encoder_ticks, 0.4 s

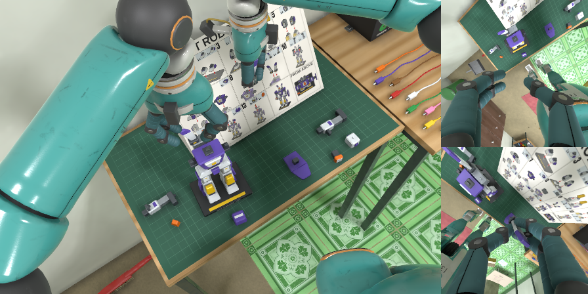R joints 110 43 -69 71 -81 104 -82, 534 -99 330, 4 -3 -100, 72 -69 5, 0, tips 0 -7 145, 12 8 146, -12 2 144. L joints 126 50 -77 86 -63 102 -61, 441 75 414, 6 2 -100, -61 -79 -5, 30, tips 0 24 146, 12 -23 147, -12 -23 147. Torso joints 477. Base. Camera 142 137 898, 46 -16 -88, -52 -84 -12
3298,2532,1260,2858,1132,3226,1113,0,0,-7,145,12,8,146,-12,2,144,3478,2615,1175,3024,1327,3210,1350,30,0,24,146,12,-23,147,-12,-23,147,477,0,0,2048

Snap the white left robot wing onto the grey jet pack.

3311,2411,1219,2801,1126,3164,1168,0,0,2,141,12,-4,141,-12,-2,142,3495,2672,1107,3118,1364,3137,1788,30,0,24,146,12,-23,147,-12,-23,147,476,0,0,2048
